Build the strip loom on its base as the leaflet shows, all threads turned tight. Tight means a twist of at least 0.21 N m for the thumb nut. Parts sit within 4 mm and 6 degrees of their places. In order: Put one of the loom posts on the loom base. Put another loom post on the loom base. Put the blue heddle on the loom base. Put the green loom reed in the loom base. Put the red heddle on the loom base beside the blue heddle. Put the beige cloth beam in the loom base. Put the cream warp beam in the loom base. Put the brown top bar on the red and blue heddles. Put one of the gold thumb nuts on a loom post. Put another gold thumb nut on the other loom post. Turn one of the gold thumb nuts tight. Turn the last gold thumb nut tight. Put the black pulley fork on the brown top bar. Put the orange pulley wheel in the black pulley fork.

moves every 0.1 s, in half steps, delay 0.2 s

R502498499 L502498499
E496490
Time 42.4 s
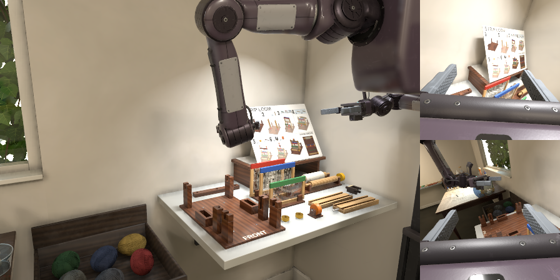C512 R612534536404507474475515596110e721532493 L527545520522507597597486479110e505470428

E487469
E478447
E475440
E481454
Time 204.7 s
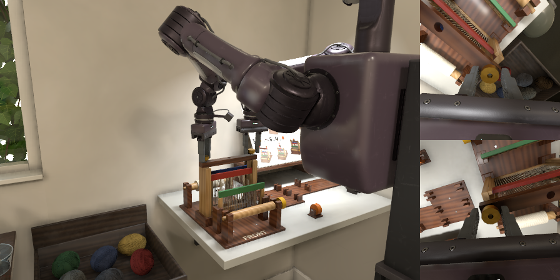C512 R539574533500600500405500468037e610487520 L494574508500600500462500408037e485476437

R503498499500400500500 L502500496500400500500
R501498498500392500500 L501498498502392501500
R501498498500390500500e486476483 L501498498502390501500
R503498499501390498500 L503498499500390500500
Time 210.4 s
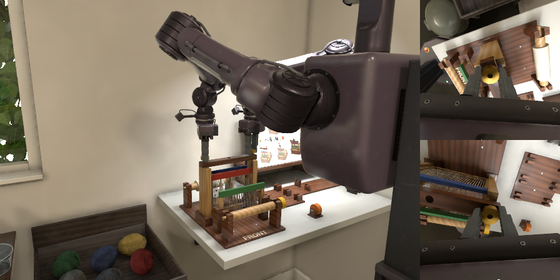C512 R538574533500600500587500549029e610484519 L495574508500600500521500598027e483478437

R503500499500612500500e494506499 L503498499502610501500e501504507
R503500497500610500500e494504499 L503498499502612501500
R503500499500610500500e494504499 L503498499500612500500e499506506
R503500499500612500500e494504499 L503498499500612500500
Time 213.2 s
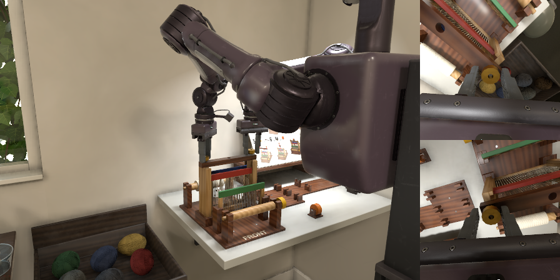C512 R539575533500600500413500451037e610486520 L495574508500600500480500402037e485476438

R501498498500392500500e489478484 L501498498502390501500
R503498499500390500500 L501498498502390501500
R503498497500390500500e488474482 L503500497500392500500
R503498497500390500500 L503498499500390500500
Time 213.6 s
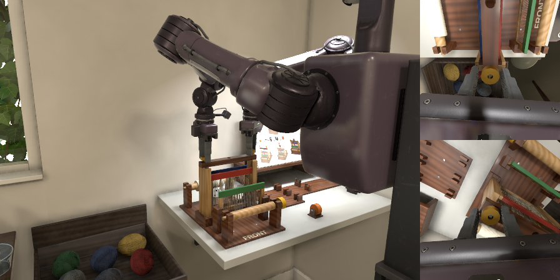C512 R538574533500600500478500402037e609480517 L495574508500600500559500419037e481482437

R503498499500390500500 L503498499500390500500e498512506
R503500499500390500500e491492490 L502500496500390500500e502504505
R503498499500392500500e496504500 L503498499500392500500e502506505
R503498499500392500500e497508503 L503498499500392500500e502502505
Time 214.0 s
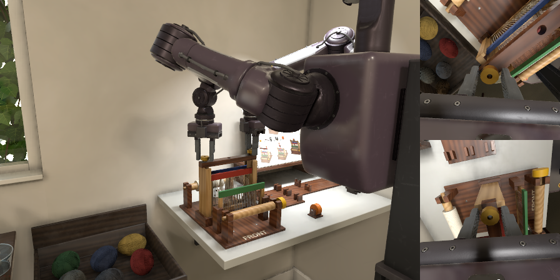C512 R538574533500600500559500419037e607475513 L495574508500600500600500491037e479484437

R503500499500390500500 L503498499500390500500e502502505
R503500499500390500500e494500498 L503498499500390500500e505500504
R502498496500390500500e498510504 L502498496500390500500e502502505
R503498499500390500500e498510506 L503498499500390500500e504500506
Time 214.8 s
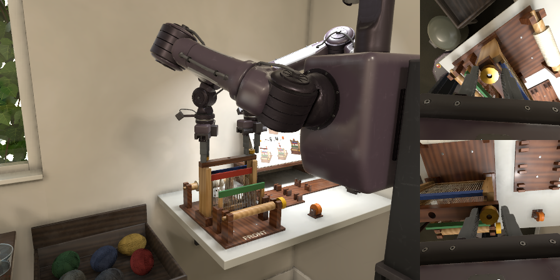C512 R539574533500600500566500575037e607475513 L495574508500600500487500599037e479484437

R503500499500390500500e496504500 L501500498500390500500
R503500497500390500500e494502498 L503498499500390500500e506500507
R502498496500390500500e494504499 L503500499500390500500e504500506
R503498499500390500500e494502499 L503498499500390500500e506498507
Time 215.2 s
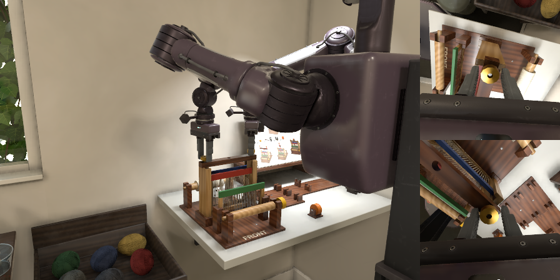C512 R539575533500600500488500599037e608475513 L495574508500600500417500556037e479485437

R503498499500390500500e494502499 L502498496500390500500
R503498499500390500500e494504499 L503498497500392500500e504500506
R503500499500416500500 L503500499500416500500
R503500499500462500500 L503498499500460500500
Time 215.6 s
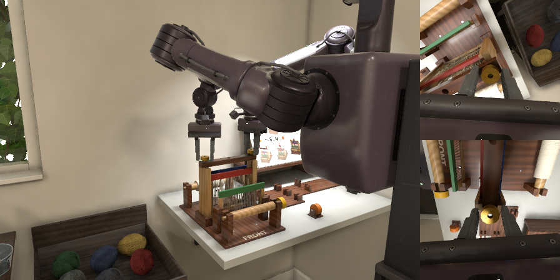C512 R538574533500600500424500565037e608475513 L495574508500600500401500485037e479484437

hold
R501496498500500500500
hold
R503498497500500500492 L503498499500500500492
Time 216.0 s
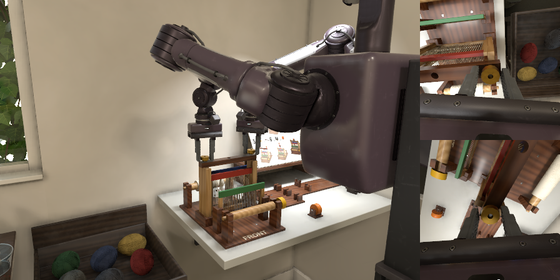C512 R538574533500600500414500551037e607474512 L495574508500600500405500468037e479485437

hold
hold
L503498499500500500492
R503500499500500500492
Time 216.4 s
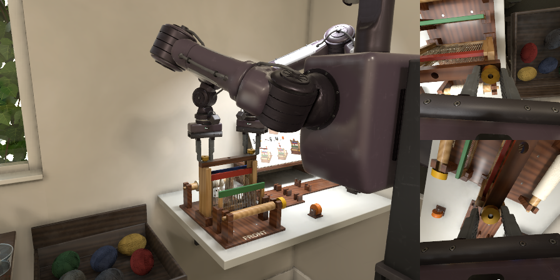C512 R539574533500600500414500551029e607474512 L495574508500600500405500468027e479485438

L501498498500500500492
hold
hold
R503500499500526500500 L503498497502526501500e508492506
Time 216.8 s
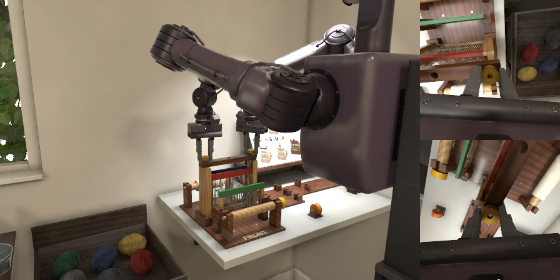C512 R538574533500600500414500550029e607474512 L495574508500600500405500468027e479485438

R503500499500570500500 L503498497502572501500
R503500499501598503500 L503498499499602502500
R503500499501606503500 L503498499499610502500e518478508
R503500499500608500500 L503498499500610500500
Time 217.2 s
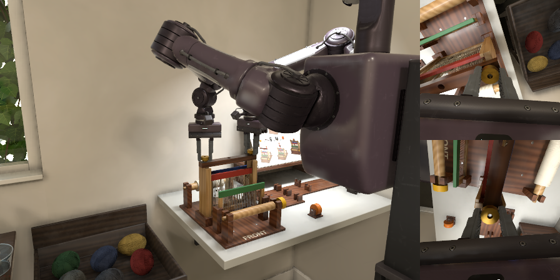C512 R538574533500600500445500583029e608478515 L495574508500600500401500514027e481482437

R503500499500608500500 L503498499502610501500e508490506
R503500499500606500500 L503498499502612501500
R503500499500608500500e497516507 L501498498500612500500e502502505
R503500499502608501500e497508503 L503498499502612501500e498510504
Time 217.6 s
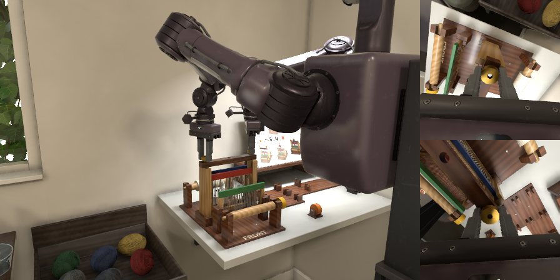C512 R538574533500600500534500594028e609484519 L495574508500600500455500589027e483478438

R503500499502608501492e494504498 L503498499502612501500e502504505
R503500499500608500500e494502498 L503498499500610500500e502506505
R503500499500606500500e494504499 L503498499500610500500
R503500499500606500500e494502499 L503498499500612500500e500504504
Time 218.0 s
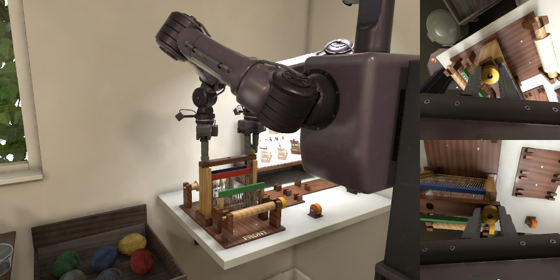C512 R538575533500600500592500539027e610484519 L495574508500600500538500593027e483479438

R503500499502608501500e494504499 L503498499502612501500e497510503
R503500499502608501500e494502499 L503498499500610500500e498506504
R503500499500608500500e494502499 L503498499500610500500
R503500499500608500500e494504499 L503498499500612500500e503500503
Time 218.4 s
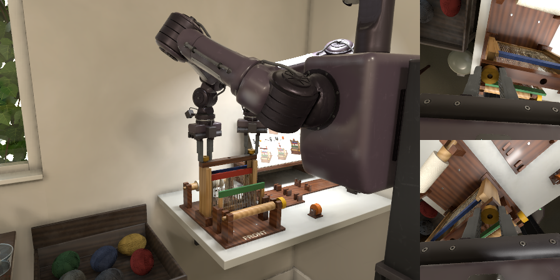C512 R538575533500600500595500468027e610484519 L495574508500600500591500542027e483479438

R503500499502608501500e493502497 L503498499500612500500e497510503
R503500499502608501500e494504499 L503498499500612500500
R503500499502608501500e494504499 L501498498500612500500e500504504
R503500499502608501500e494504499 L503498499500612500500
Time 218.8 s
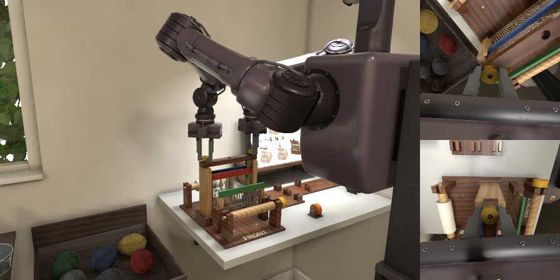C512 R538575533500600500540500408027e610484519 L495574508500600500591500459027e483478438

R503500499500608500500e494504499 L503498499500612500500e500506504
R503500499502608501500e496506500 L503498497500610500500
R503500499502608501500e497506501 L503498499500610500500
R504500500500608500500 L503498499500612500500
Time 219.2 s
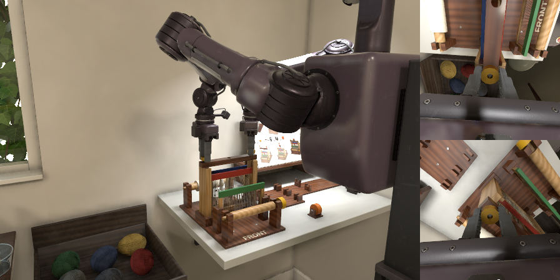C512 R538575533500600500459500409027e610485519 L495574508500600500529500404027e483478438

R504500500500608500500 L503498497500612500500
R504500500500582500500e496518505 L503498497500586500500e525476508
R503500499500538500500 L503498499500540500500
R503500497503510499500
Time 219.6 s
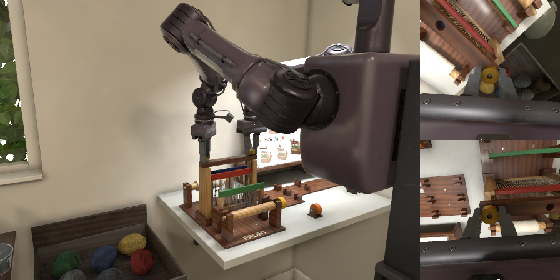C512 R538575533500600500408500461027e610488521 L495574508500600500453500412027e487473438

hold
L502498496500500500500
R503500499500500500500
R503500499500500500510 L503498499500500500510
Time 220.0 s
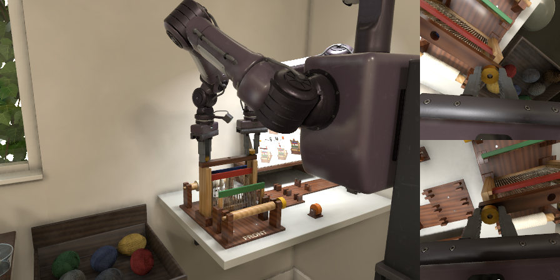C512 R538575533500600500406500465027e610488521 L495574508500600500449500414027e488472438

L503498499
hold
hold
hold
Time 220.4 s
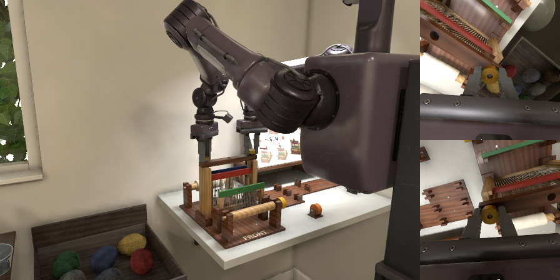C512 R538575533500600500406500465027e610488521 L495574508500600500449500414029e488472438

R503498499
R503498499500474500500 L501498498500474500500
R503498499500430500500 L501498498500428500500
R501498498500400500500 L503500499500398500500e478534506
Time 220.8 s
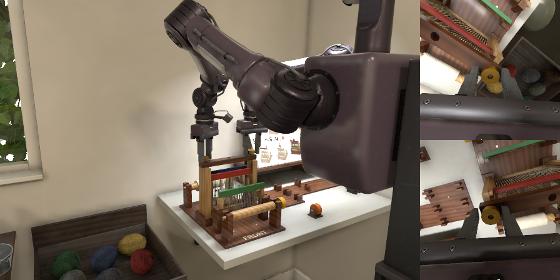C512 R539575533500600500409500458037e610488521 L495574508500600500456500410037e487472438

R501498498500392500500 L503500499500390500500e473544506
R502498496500390500500 L502500496500390500500
R503500497500390500500e488474482 L502498496500390500500
R503498499502390501500 L503496499500390500500e493518506
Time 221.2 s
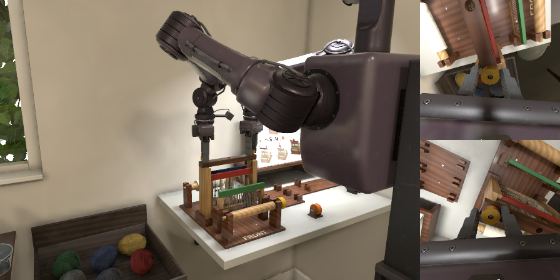C512 R538575533500600500468500405037e609483518 L495574508500600500536500407037e482480437

R503496499502390501500 L503498499500388500500
R503498497500392500500 L503500499500388500500
R503500499500392500500e490490489 L501500498500390500500e498516506
R503500499500390500500e492498494 L501498498500390500500e502504505
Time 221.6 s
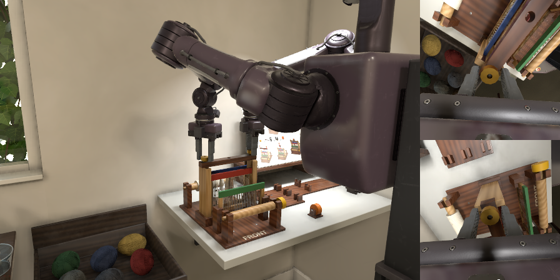C512 R539575533500600500549500413037e608477514 L495574508500600500594500466037e479485437

R503498499500390500500e493500497 L503498499500390500500e504498506
R503498499500390500500e494504499 L505498498500388500500e504502506
R503498499500390500500e495508502 L503498497500388500500e504500506
R503500497500392500500e495506502 L503498499500390500500e502502505
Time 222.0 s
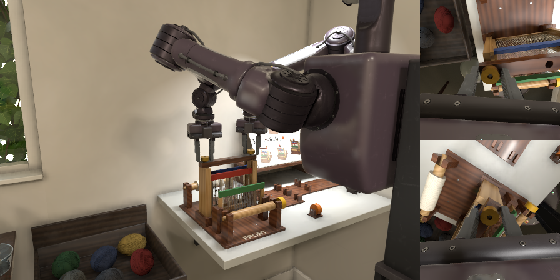C512 R539575533500600500600500490037e608476513 L495574508500600500582500558037e479485437

R503498499502392501500e494502499 L503498499500390500500e504500506
R503498499502390501500e494502499 L502500496500388500500e504504506
R503498499500390500500e494504499 L503498499500388500500e504502506
R503500497500390500500e493506501 L503498499500390500500e503504508
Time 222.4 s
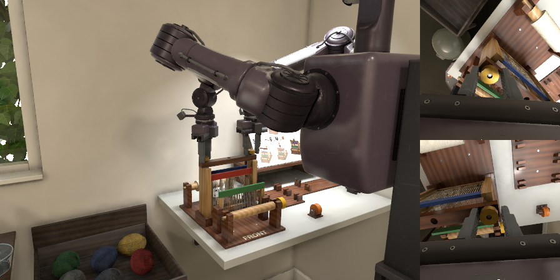C512 R539575533500600500574500568037e608476513 L495574508500600500510500600037e479485437

R502500496500390500500e494504499 L503498499500390500500e506500507
R503498499500390500500e494504499 L502500496500388500500
R503498499500390500500e494504499 L503498497500388500500e503502508
R503498499500390500500e494502499 L503498499500414500500
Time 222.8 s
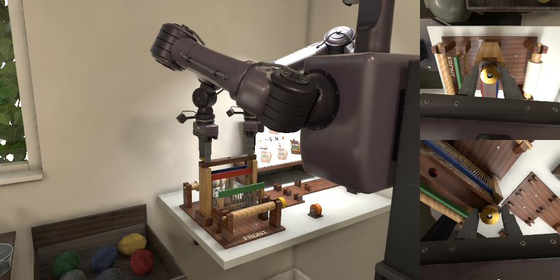C512 R539575533500600500509500600037e608476513 L495574508500600500440500580037e479485437

R503500499500390500500e494504499 L503498499500460500500
R503500499500390500500e495508502
R503498499500392500500
R503498499500416500500
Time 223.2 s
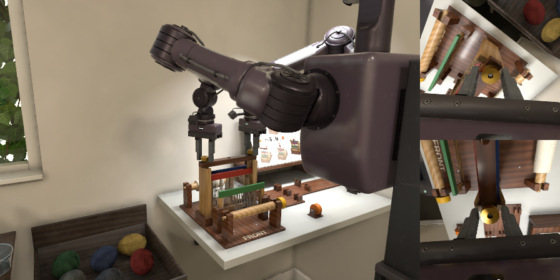C512 R539575533500600500431500572037e608476513 L495574508500600500414500550037e479485437

R503498497500460500500
hold
hold
hold
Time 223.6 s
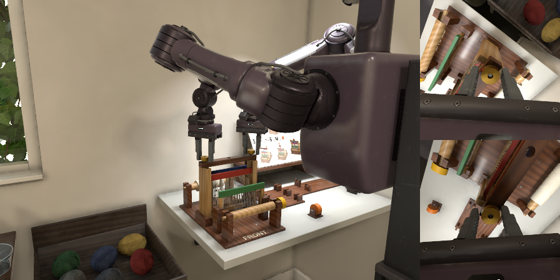C512 R539575533500600500409500541037e607473512 L495574508500600500414500551037e479485437

R503500499500500500492 L503498499500500500492
hold
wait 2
L501498498500500500492
R503498499500500500492
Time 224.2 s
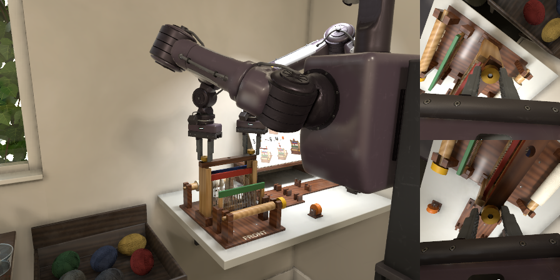C512 R539575533500600500409500541031e607474512 L495574508500600500414500551029e479485437

hold
hold
R503498497502526501500 L503498497499524502492
R503498497502572501492 L503498497499568502500e512486507
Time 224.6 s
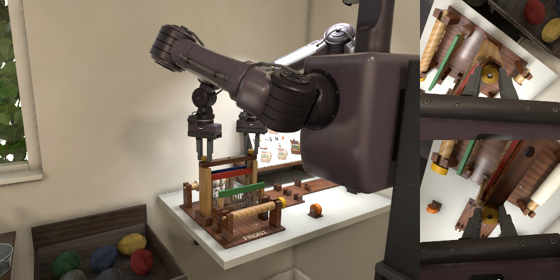C512 R539575533500600500409500541027e607474512 L495574508500600500414500551027e479485437

R503498499500602500500 L503498499500600500500
R502498501500610500500 L503498499500608500500e517478507
R503498499500610500500 L503498499501608503500
R503498499501610503500 L503498497501608503500
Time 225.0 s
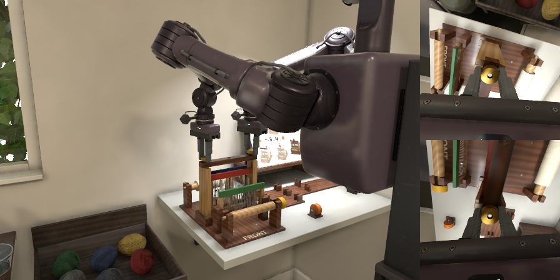C512 R538575533500600500446500584027e608478515 L495574508501600500454500589027e481481438

R503498499502610501500 L503498499502608501500e508494506
R503498499502612501500 L503498499500610500500e502504505
R503498499502612501500e498512504 L501500498500610500500e501506507
R503498499502612501500e494502498 L501498498502608501500e498508506
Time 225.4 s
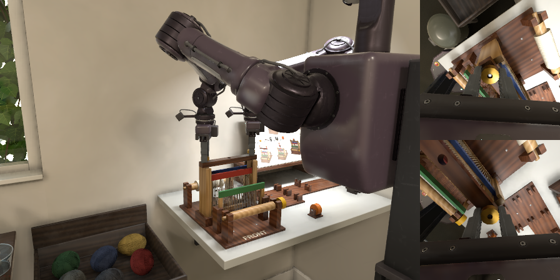C512 R539575533500600500538500592027e610485519 L495574508500600500544500590027e483479438

R503498499502610501500e492502499 L503498499502608501500e498506504
R503498499502610501500e492502499 L503500499500610500500e501504507
R503498499502612501500e492502499 L503500499500610500500
R503498499500612500500e491502496 L503498499502608501500e502502505
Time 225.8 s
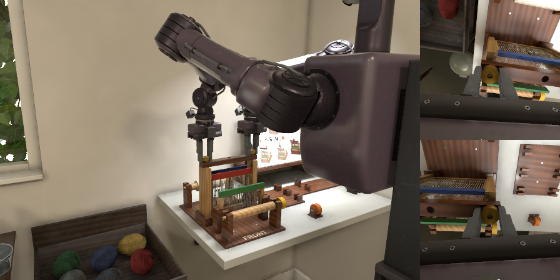C512 R539575533500600500591500542027e610485519 L495574508500600500593500537027e483479438

R503498499500612500500e491502496 L503498499502608501500e496512505
R503498499501610498500e492506499 L503500499500608500500
R503498499503612499500e492502499 L503500499500610500500e502502505
R504498500502612501500e493498497 L503500499500610500500
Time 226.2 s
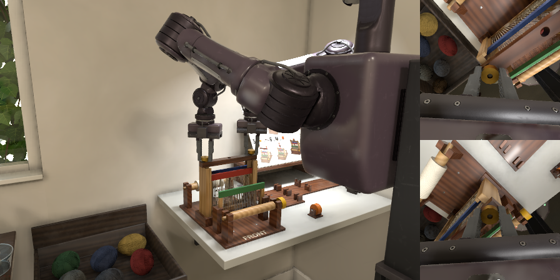C512 R538575533500600500591500459027e610485519 L495574508500600500590500456027e483478438

R503498499500610500500e493502497 L501500498500608500500e498508504
R503498499500612500500e492504499 L503500497500608500500
R503498499502612501500e495508502 L503500499500610500500
R504498500500612500500e494502499 L503500497500610500500
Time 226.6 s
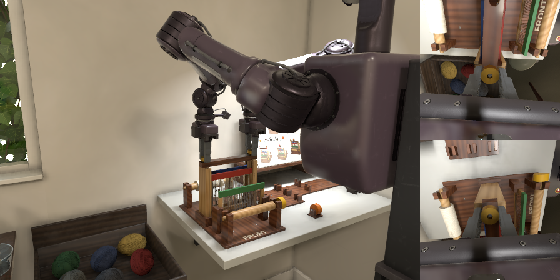C512 R538575533500600500519500402028e610485519 L495574508500600500517500401027e483478438

R504498500500612500500e492504499 L503500497500584500500
R503498499500612500500e492504499 L503500499500538500500
R503500499500612500500
R503500499500612500500e495522507 L501500498500500500500
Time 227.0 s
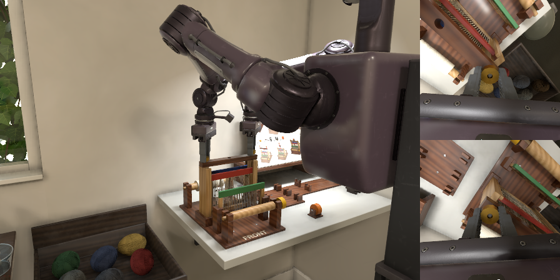C512 R539575533500600500446500416027e610485519 L495574508500600500460500408027e486474438

R503500499500586500500
R503500499500540500500
hold
hold
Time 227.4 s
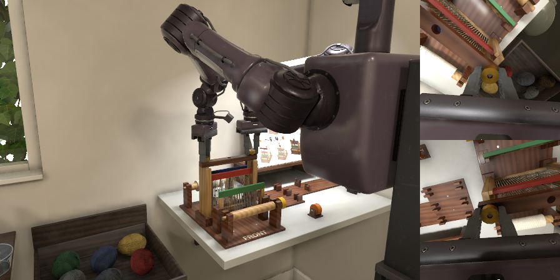C512 R538575533500600500404500471027e610488521 L495574508500600500459500409027e486475438

R503500497502500501510 L503498497500500500510
hold
hold
hold
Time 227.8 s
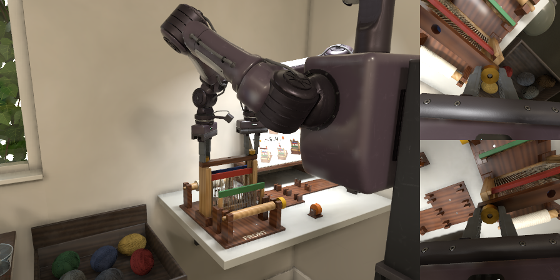C512 R539575533500600500404500472027e610488521 L495574508500600500459500409027e486475438

hold
hold
R503500499500492500500 L503500499500492500500
R503500499500454500500 L503500499500452500500
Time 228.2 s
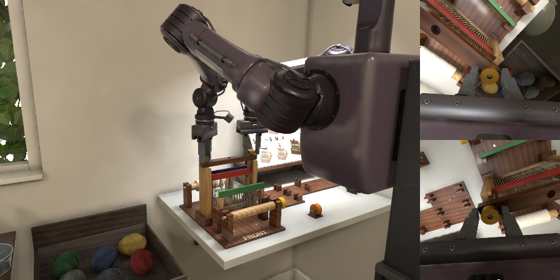C512 R539575533500600500404500472037e610488521 L495574508500600500459500409037e486475438

R503500499500412500500 L501498498500412500500
R502500496500392500500e488476486 L501498498500394500500
R502500496500390500500 L501498498500390500500
R503498499500390500500 L501498498500390500500
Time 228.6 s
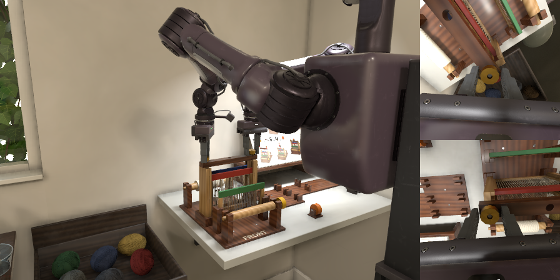C512 R539575533500600500426500432037e610485519 L495574508500600500503500400037e483478438

R503498499500390500500e488474482 L503500499502390501500
R503498499500390500500 L503500499502390501500
R503498497502390501500 L503498497500392500500
R501500498502390501500 L503498499500392500500e503506508
